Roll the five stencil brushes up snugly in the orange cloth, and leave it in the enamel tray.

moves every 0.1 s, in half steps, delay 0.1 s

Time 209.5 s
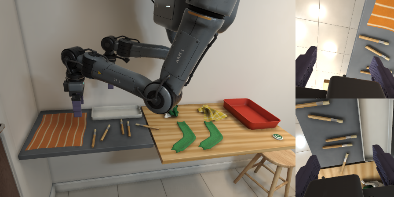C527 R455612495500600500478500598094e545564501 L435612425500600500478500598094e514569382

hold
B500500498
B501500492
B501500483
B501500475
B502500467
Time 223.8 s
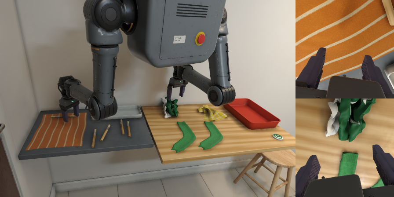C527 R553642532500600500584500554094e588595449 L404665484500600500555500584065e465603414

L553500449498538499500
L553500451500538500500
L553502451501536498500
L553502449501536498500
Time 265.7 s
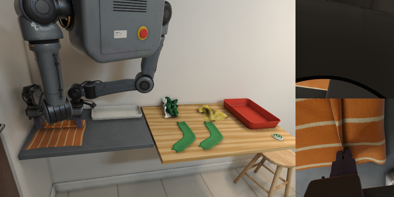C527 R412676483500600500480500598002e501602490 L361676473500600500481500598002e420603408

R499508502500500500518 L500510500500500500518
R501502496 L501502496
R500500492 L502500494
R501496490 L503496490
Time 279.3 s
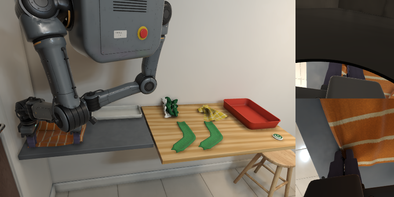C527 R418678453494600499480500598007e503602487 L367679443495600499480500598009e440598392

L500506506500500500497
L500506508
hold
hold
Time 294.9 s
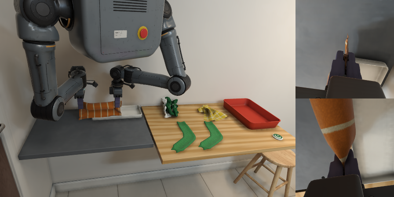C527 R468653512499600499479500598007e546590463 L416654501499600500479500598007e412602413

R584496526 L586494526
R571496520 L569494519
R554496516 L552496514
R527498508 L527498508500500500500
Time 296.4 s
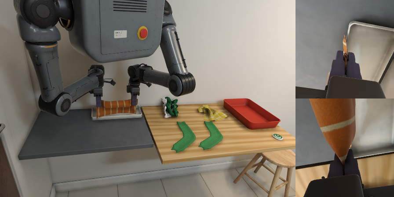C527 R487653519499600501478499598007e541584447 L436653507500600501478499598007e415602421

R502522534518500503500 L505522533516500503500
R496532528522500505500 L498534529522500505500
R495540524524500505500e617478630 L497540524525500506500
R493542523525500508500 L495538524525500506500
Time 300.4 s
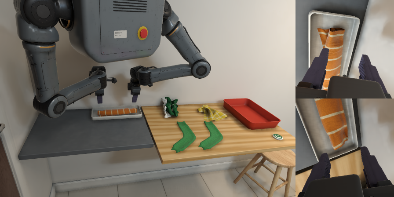C527 R486648531491592538480460590055e571578493 L434647520491592538480461590055e411602417

hold
hold
hold
hold
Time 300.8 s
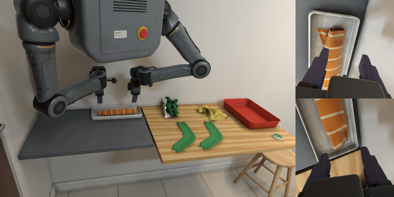C527 R486648531491592538480460590055e571578493 L434647520491592538480461590055e411602417

done
